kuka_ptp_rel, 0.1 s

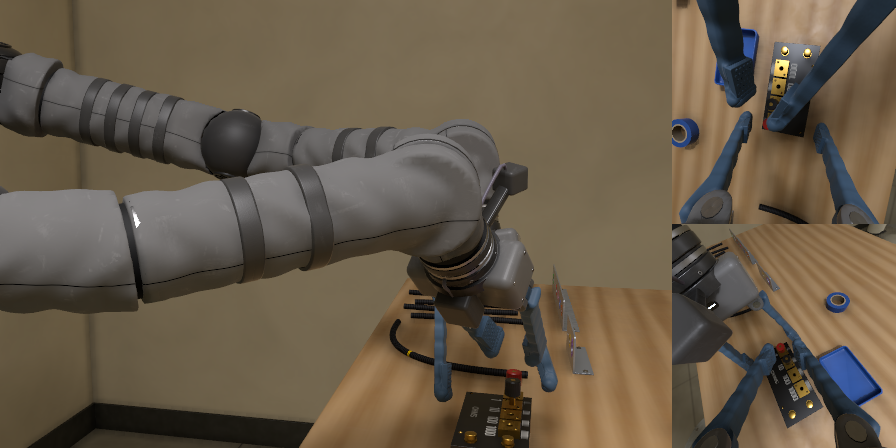R joints 65 8 -53 51 -120 68 -58, 755 51 117, 32 67 -67, 90 -43 0, 28. L joints 73 13 -68 44 -130 89 -96, 741 93 58, 17 -28 -95, -98 9 -20, 97. Camera 709 -687 342, -18 97 -14, 98 18 0

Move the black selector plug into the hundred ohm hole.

R: PTP_REL {A1 -0.19, A2 -0.11, A3 0.00, A4 -0.32, A5 0.12, A6 -0.27, A7 -0.27}
L: PTP_REL {A1 -0.31, A2 -0.25, A3 0.00, A4 -0.37, A5 0.02, A6 -0.65, A7 0.03}
L: GRIP(88.0)
